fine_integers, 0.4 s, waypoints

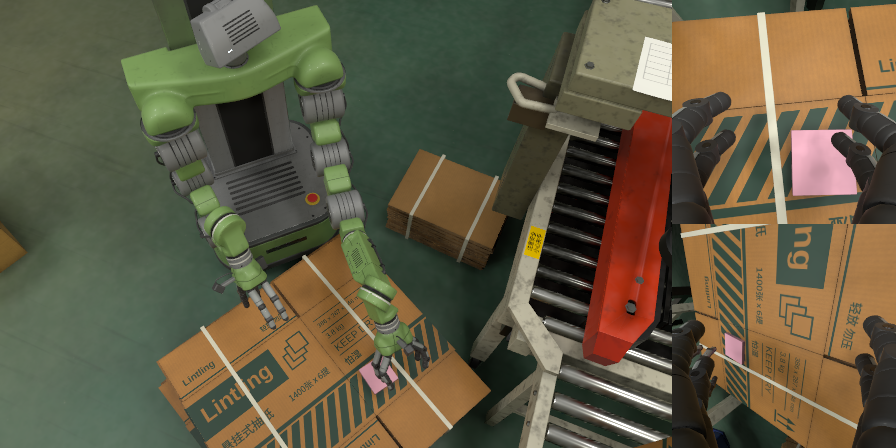R 516 -136 418, 57 8 -82, -77 -30 -56, 126, tips 18 -74 146, 18 74 147, -18 74 147, -18 -74 147. L 771 142 324, 58 9 -81, 15 -99 0, 88, tips 18 52 147, 18 -52 147, -18 -52 147, -18 53 147. Camera 1046 -132 1671, -48 18 -86, 38 93 -2
51556,-13628,41778,-21645,15386,-6111,12610,1842,-7364,14629,1842,7389,14666,-1842,7410,14669,-1842,-7422,14662,77144,14188,32412,-29407,-2172,-9475,8812,1843,5213,14677,1842,-5199,14678,-1842,-5248,14663,-1842,5284,14669

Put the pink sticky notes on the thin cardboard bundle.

51562,-13642,41776,-21644,15389,-6112,12610,1842,-7409,14628,1842,7412,14668,-1842,7403,14675,-1842,-7415,14667,75551,9440,31262,-29279,-2668,-9379,8834,1843,5232,14675,1842,-5223,14677,-1842,-5274,14662,-1842,5245,14672
